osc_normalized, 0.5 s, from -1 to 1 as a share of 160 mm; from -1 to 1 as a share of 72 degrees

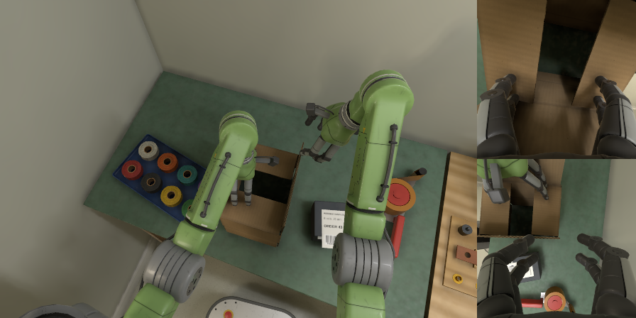R 610 -64 1181, 8 39 -92, 100 0 9, 66, tips 19 -42 147, 18 41 147, -18 41 147, -18 -40 147. L 517 97 1061, 0 -1 -100, -99 -11 0, 125, tips 19 69 148, 18 -72 147, -18 -73 146, -18 73 146. Base. Camera 196 -19 1901, 40 16 -90, 23 -97 -6

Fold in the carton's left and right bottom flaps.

[-0.036, -0.123, 0.018, 0.049, 0.008, 0.005, -0.05, 0.000, 0.000, 0.000, 0.000, 0.000, 0.000, 0.000, 0.000, 0.000, 0.000, 0.000, 0.000, 0.001, 0.000, -0.005, 0.000, 0.000, 0.000, -1.00, -0.002, 0.016, -0.004, 0.000, -0.004, -0.006, 0.000, 0.007, 0.004, 0.000, 0.000, 0.000, 0.000, 0.000, 0.000]
